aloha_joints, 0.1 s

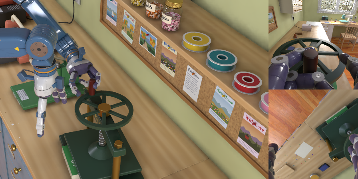R joints 140 -16 41 13 -93 -78, 639 -41 1255, 7 2 -100, 0 100 2, 126, tips 0 -75 146, 12 74 147, -12 74 147. L joints 148 33 102 85 -45 -52, 677 232 1167, 68 -71 -18, -72 -70 0, 33, tips 0 58 147, 12 -4 144, -12 18 85. Torso joints 740. Camera 1012 -895 2036, -13 80 -59, 97 23 9
[2.581, 0.571, 1.775, 1.489, -0.789, -0.904, 0.26, 0.000, 0.058, 0.147, 0.012, -0.004, 0.144, -0.012, 0.018, 0.085, 2.449, -0.276, 0.710, 0.227, -1.624, -1.362, 1.00, 0.000, -0.075, 0.146, 0.012, 0.074, 0.147, -0.012, 0.074, 0.147, 0.740]

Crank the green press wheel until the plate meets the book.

[2.583, 0.575, 1.777, 1.488, -0.787, -0.906, 0.09, 0.000, 0.028, 0.149, 0.012, -0.009, 0.145, -0.012, 0.018, 0.084, 2.450, -0.277, 0.710, 0.228, -1.625, -1.362, 1.00, 0.000, -0.075, 0.146, 0.012, 0.074, 0.147, -0.012, 0.074, 0.147, 0.740]
